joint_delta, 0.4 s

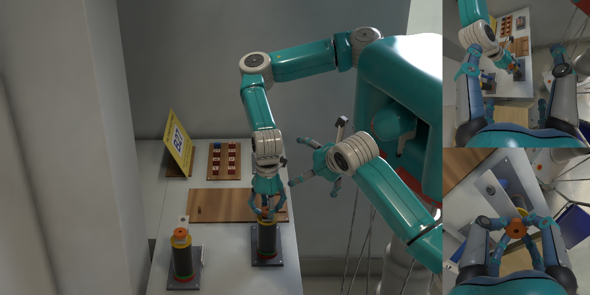R joints 74 36 -83 99 78 -78 -4, 414 -108 155, -1 -1 -100, 13 99 -2, 29, tips 0 -21 122, 21 0 122, 0 21 122, -21 0 122. L joints 51 45 -33 123 -84 70 -88, 359 53 376, -5 -78 -63, -95 -16 27, 126, tips 0 73 123, 73 0 123, 0 -73 123, -73 0 123. Torso joints 516. Base. Camera 903 1018 1091, -26 -82 -51, -94 33 -4

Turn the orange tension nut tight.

R478495533499481472977485t500521488i470500481m500470481r531500479 L501500501500501501500500 B500500500
